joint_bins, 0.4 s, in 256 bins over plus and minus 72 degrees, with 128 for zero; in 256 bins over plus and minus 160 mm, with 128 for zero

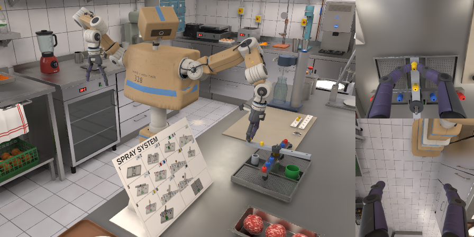R joints 150 26 -110 119 -71 49 92, 288 -192 289, 0 0 -100, 0 100 0, 126, tips 0 -74 146, 0 74 147. L joints 19 122 -47 90 -65 37 78, 161 645 143, 2 -12 -99, -100 1 -2, 8, tips 0 11 145, 0 -13 146. Torso joints 550. Base. Camera 1372 1067 774, -76 -51 -40, -56 83 1

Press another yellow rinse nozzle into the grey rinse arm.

128 128 128 128 128 128 128 255 128 128 128 128 128 128 133 130 127 136 129 120 133 0 128 128 128 128 128 128 128 128 128 128
